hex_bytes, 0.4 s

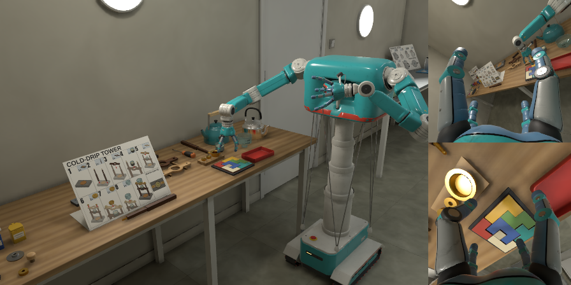R 45 770 1932, 0 100 2, 69 1 -72, 97, tips 0 -56 124, 72 0 123, 0 55 123, -73 0 123. L 441 418 1663, -93 14 34, 35 1 94, 126, tips 0 73 123, 73 0 123, 0 -73 123, -73 0 123. Base. Camera 864, -2 36 93, 100 4 0

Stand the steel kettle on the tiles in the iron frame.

8027FF79E800800800368800800800798800802800800800863800802800800800800800800000800800800800800800800800800800800800800800800
